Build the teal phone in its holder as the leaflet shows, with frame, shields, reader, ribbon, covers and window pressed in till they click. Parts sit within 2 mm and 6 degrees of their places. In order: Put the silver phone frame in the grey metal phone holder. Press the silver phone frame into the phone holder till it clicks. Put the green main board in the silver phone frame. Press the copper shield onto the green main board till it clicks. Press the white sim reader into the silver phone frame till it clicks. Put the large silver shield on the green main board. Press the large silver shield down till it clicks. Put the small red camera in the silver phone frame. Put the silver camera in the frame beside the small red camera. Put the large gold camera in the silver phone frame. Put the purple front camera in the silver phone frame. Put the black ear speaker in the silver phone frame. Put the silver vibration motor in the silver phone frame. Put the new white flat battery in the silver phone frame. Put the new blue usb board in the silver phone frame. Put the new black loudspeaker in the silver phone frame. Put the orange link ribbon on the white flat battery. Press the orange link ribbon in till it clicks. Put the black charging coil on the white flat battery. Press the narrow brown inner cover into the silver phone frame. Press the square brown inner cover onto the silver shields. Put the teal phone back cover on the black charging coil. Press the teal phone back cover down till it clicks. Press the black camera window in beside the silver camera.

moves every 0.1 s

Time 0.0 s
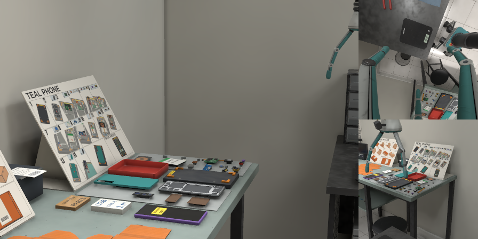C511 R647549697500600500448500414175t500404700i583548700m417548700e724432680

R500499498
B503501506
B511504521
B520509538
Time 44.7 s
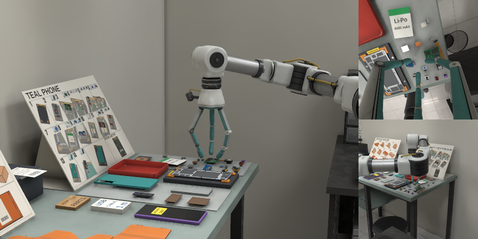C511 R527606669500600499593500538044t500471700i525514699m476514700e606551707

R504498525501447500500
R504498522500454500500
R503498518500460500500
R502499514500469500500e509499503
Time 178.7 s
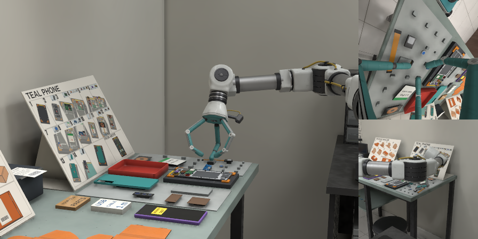C511 R526615671484587453472450418039t500474667i523513667m478513667e627552712

hold
R500501497
R500499496
R500499495
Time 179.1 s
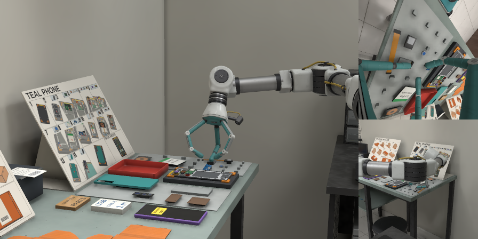C511 R526616671484587453472450418039t500474667i523513667m478513667e627552712

R500498495
R500498495
R499498495
hold
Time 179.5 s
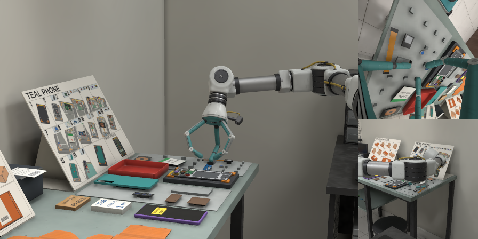C511 R525616670484587453472450418039t500474667i523513667m478513667e626552712

R499498496
R500498495
R500496495
R500493496
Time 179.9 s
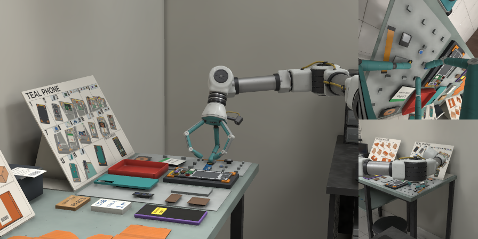C511 R525616669484587453472450418039t500474667i523513667m478513667e626552712

R500489496
R500487496
R500487496
R500489496
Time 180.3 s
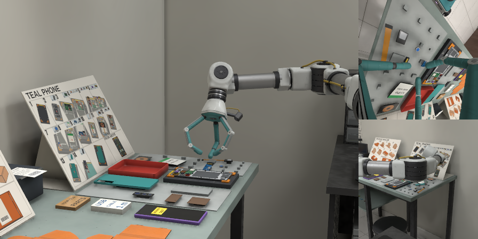C511 R525613668484587453472450418039t500474667i523513667m478513667e626552712

R500492497
hold
hold
hold
hold
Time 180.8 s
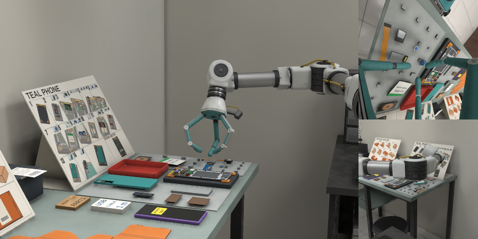C511 R525611667484587453472450418039t500474667i523513667m478513667e625551712

R501499499500498501500
R501499499501495503500
R501498499503491506500
R501498500505486509500
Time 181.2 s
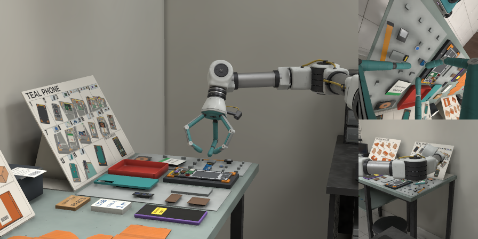C511 R525611668484587453479451415039t500474667i523513667m478513667e625551712

R501498500508480512500
R500498500509475514500
R500498500511470517500
R500498501513465519500
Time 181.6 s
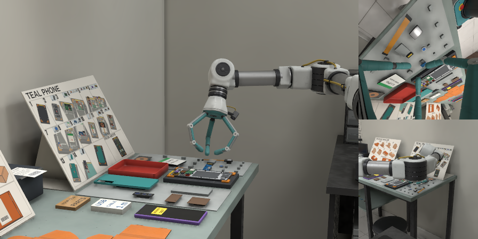C511 R525611668482589458512460409039t500474667i523513667m478513667e626551712

R501498501515460520500e501496500
R501498501516456521500
R501498501518453521500
R501498501519449522500
